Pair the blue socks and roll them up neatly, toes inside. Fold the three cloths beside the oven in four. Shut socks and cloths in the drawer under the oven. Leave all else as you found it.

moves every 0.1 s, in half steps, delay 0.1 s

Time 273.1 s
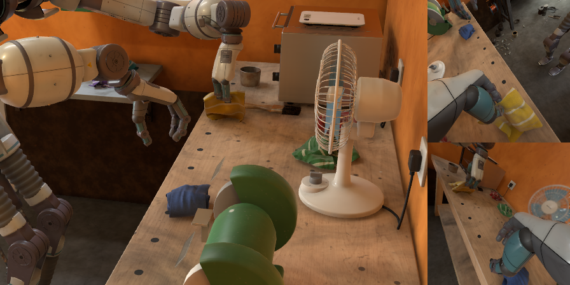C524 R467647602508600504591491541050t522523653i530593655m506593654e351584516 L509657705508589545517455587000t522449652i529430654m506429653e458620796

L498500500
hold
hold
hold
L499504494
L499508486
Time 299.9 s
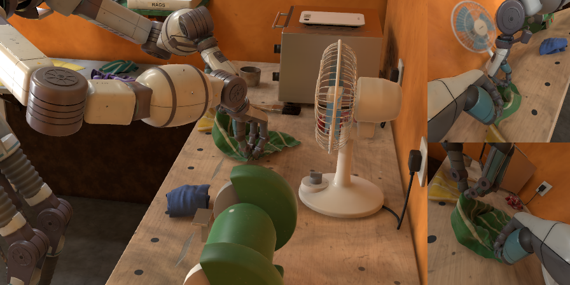C524 R525673636501600501574499568000t522553651i530567653m506567653e418604547 L505654669500600500424500565000t522448650i530431653m506430653e452638789

R490466495500510500500
R487464493500510500500
R491472493
R496486496500502502500
hold
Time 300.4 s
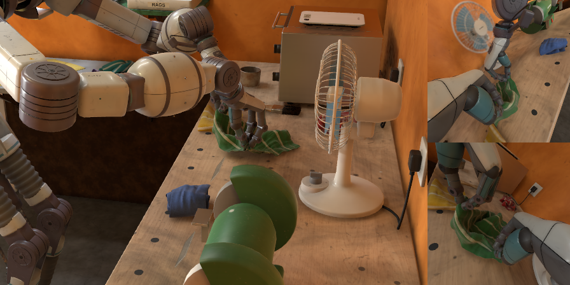C524 R522665635501600501578499563000t522553651i530567653m506567653e416600544 L505653669500600500424500565000t522448650i530431653m506430653e452638789

hold
hold
hold
R492482497500506500500e493484491 L498494500
R483464491500510500500 L496488500500498500500
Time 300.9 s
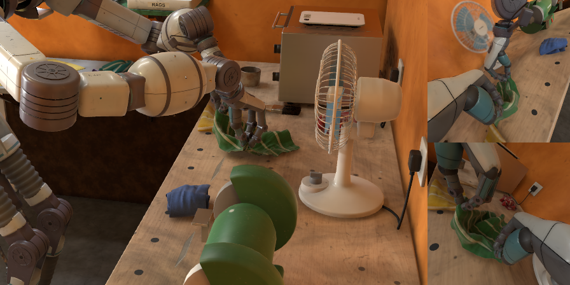C524 R522664634500600501579499561000t522553651i530567653m506567653e416599543 L505653669500600500424500565000t522448650i530431653m506430653e452638789

R479454486500512498500 L494482499500496500500
R477458486500512500500 L490482499500494500500
R477456484500512500500 L492478499500494500500
R475454484500512502500 L492476499500494500500
R471454484498514502500 L490474499500494500500
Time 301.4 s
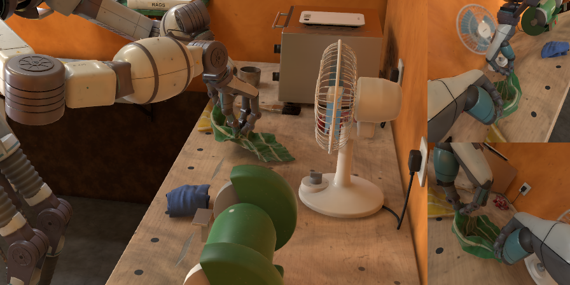C524 R516652630501600501586499552000t522553651i530567653m506567653e410594538 L503648669500600500421500561000t522448650i530431653m506430653e453636788

R470454482498514500500e476472480 L490472499500494500500
R468454483500512500500 L490468499500494500500
R466454481500514502500 L488466499500492500500
R466456481500514502500 L488468499502492500500
R468454481500514500500 L488466499502492500500
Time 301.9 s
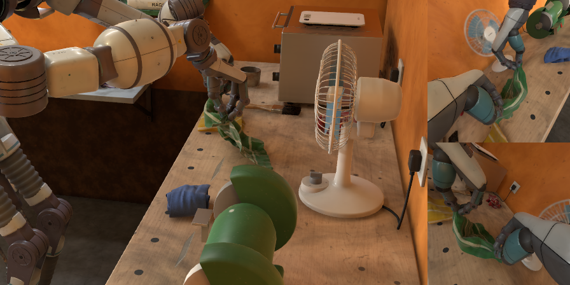C524 R507639625501600501592499540000t522553651i530567653m506567653e402588532 L500639669500600500417500556000t522448650i530431653m506430653e456634785

R466456483500514500500 L488464497500492502500
R466458483500512502500m500499500 L488462497500492502500
R466458483498512502500 L488462497500490500500
R466460483498514502500e477474486 L488464499502490500500
R467462485500514502500e477474486 L488464499502492500500
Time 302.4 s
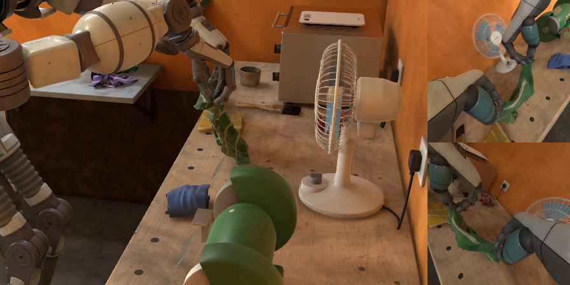C524 R498627621500600500596500528000t522553651i530567653m506567653e395582528 L497629668500600500413500549000t522448650i530431653m506430653e460631781

R469462485500512500500 L488464497500492500500
R469464485498510500500 L488466497500492500500e517482485
R471464486500510500500 L490464497500492500500e517474489
R471468490500510502500 L490468499500492502500e520464496
R473472490500510502500 L492472499500494500500e520452504
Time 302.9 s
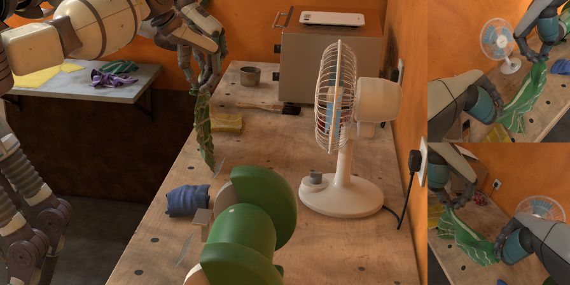C524 R488617617500600500599500516000t522553651i530567653m506567653e388578524 L493619667500600500409500541000t522448650i530431653m506430653e465625777

R475472492500510502500 L492472499502494500500e520452504
R477474492498508502500 L492474499500494500500e516460501
R479476492498508500500 L492478497500496502500e512466501
R481478494500506500500 L494480499500496502500e512466501
R484480495500506500500 L496482498500496500500e510468503
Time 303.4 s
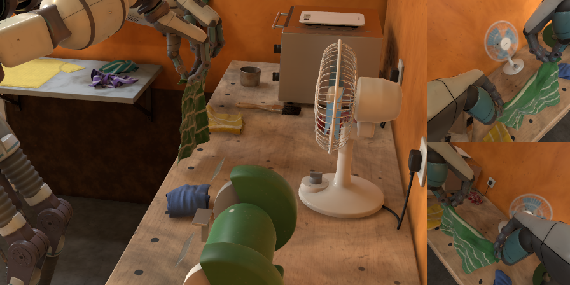C524 R483610615501600500600499510000t522553651i530567653m506567653e384574523 L492613667500600500407500537000t522448650i530431653m506430653e469613778

R486488497 L496488498500496500500e508474503
R494490499500502500500 L498490498e506482501
R498498500500502502500
L500500500
R502498500
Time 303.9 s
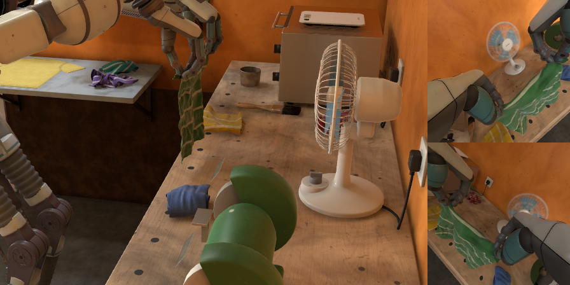C524 R481609614500600500600500507000t522553651i530567653m506567653e384574523 L491611667500600500407500536000t522448650i530431653m506430653e470610779

hold
hold
hold
hold
hold
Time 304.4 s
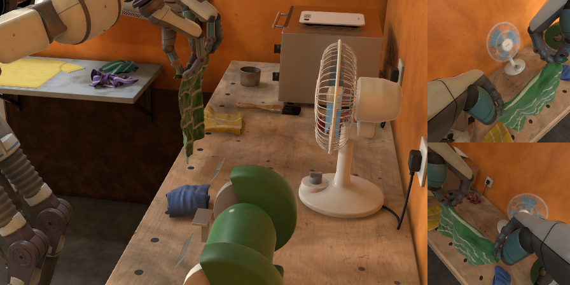C524 R481608614500600500600500507000t522553651i530567653m506567653e384574523 L491611667500600500407500536000t522448650i530431653m506430653e470610779

hold
hold
hold
hold
hold
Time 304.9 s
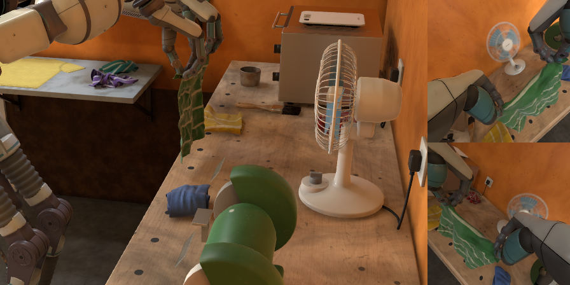C524 R481608614500600500600500507000t522553651i530567653m506567653e384574523 L491611667500600500407500536000t522448650i530431653m506430653e470610779

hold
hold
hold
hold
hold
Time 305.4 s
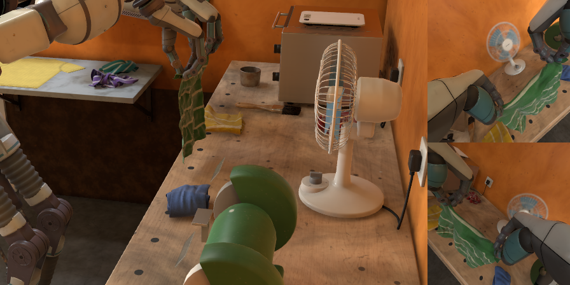C524 R481608614500600500600500507000t522553651i530567653m506567653e384574523 L491611667500600500407500536000t522448650i530431653m506430653e470610779

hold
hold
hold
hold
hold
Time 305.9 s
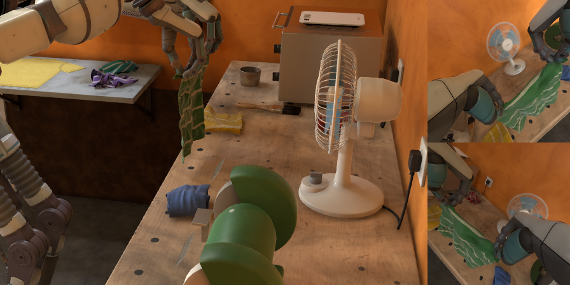C524 R481608614500600500600500507000t522553651i530567653m506567653e384574523 L491611667500600500407500536000t522448650i530431653m506430653e470610779

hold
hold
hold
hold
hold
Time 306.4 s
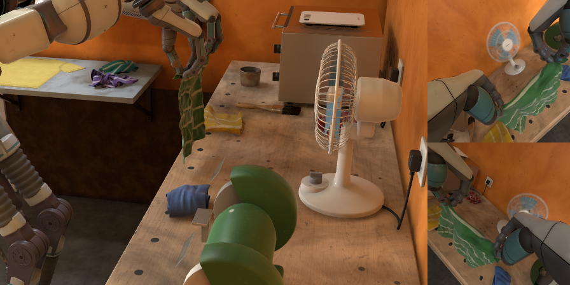C524 R481608614500600500600500507000t522553651i530567653m506567653e384574523 L491611667500600500407500536000t522448650i530431653m506430653e470610779

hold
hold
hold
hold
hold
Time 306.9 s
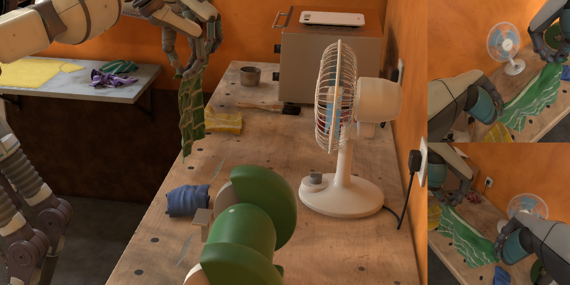C524 R481608614500600500600500507000t522553651i530567653m506567653e384574523 L491611667500600500407500536000t522448650i530431653m506430653e470610779

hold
R502510500 L502510500e499496508
R504518500 L504518500e497490516
R506524499 L506522501e496490518
R506524499 L508524501e496490518
R510528499500502500500 L512526499
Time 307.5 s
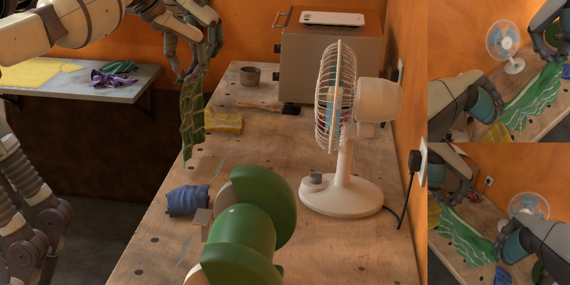C524 R482613614499600500600501507000t522553651i530567653m506567653e384575523 L492616667500600500407500535000t522448650i530431653m506430653e469608782

R514526497 L516526499
R520524496 L522526496
R524524496 L526524496
R528526496 L528524496
R528526496500502498500 L530526495500498500500
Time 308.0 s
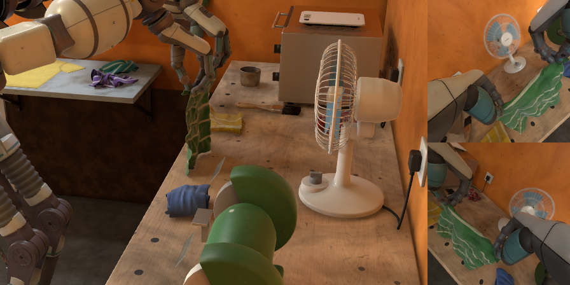C524 R488620613499600500600501506000t521553651i530567653m506567653e387578524 L498622666500600500407500536000t522448650i530431653m506430653e468610783

R530528493 L530528495
R532528493 L532526493
R532528495 L534526493
R534526493 L536526495e498506500
R536528493 L536528495e498504500
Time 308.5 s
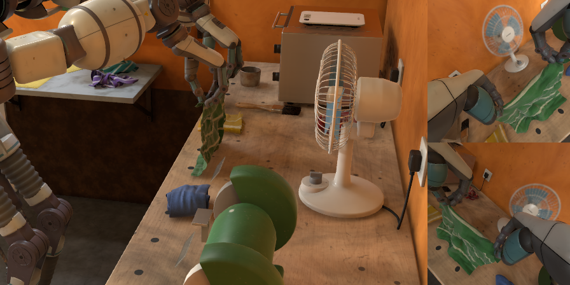C524 R496628611500600500600500505000t521553651i530567653m506567653e391582526 L507630664499600500406499535000t522448650i530431653m506430653e468613782

R536526493500502500500 L538526493498498498500
R538526493e519506508 L538526493
R537528491e517506509 L538528493e497524486
R538526493e517510509 L538528493e497526484
R536526493e519510510 L538526493
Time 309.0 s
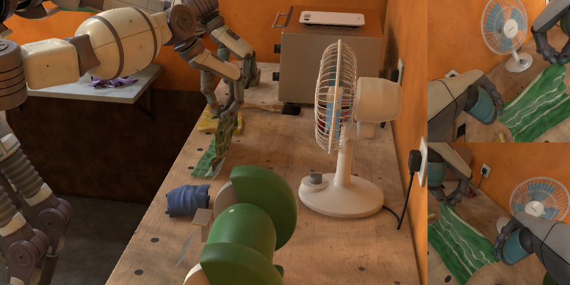C524 R507635609499600500600501505000t521553651i530567653m506567653e396585529 L517637662499600500406500534000t522448650i530431653m506430653e467618779

R536526493500502498500 L536526493
R534526493 L536526493500498498500
R534528493 L534526493
R533526491 L534524493
R532524493 L534524495
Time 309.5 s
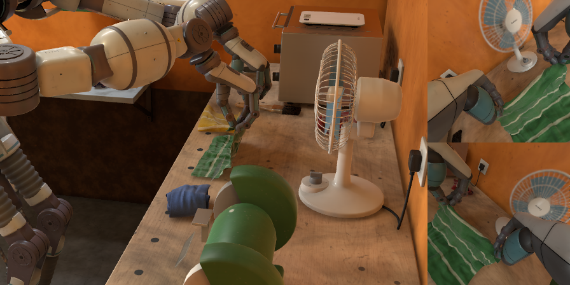C524 R516642607500600500600500504000t521553651i530567653m506567653e401588532 L527644660500600500406500533000t522448650i530431653m506430653e467620776

R532522493 L534522495
R530522493500502500500 L530522493
R528520496 L528520494
R526520496 L528518496500498500500
R524518494e513502509 L526518496
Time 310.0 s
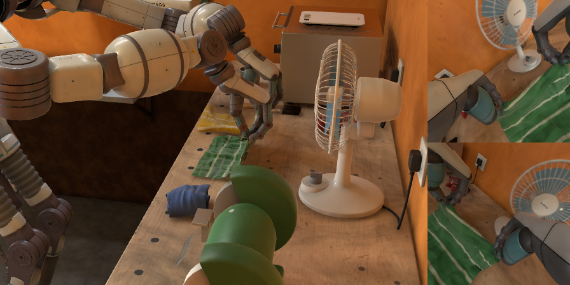C524 R524648606500600500600501503000t521553651i530567653m506567653e406591535 L536650659500600500405500533000t522448650i530431653m506430653e468622772

R522516494 L524516496
R520514496500502498500 L522514496
R518514496 L518514496
R516512495 L516512497
R510506497 L510506497
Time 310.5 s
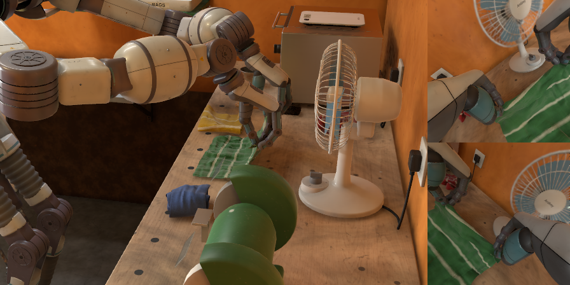C524 R529652604500600500600500502000t521553651i530567653m506567653e409592537 L541654658499600500405500532000t522448650i530431653m506430653e468623769

hold
hold
hold
hold
hold
R494502503500500504500 L494502503500500502500e502492504
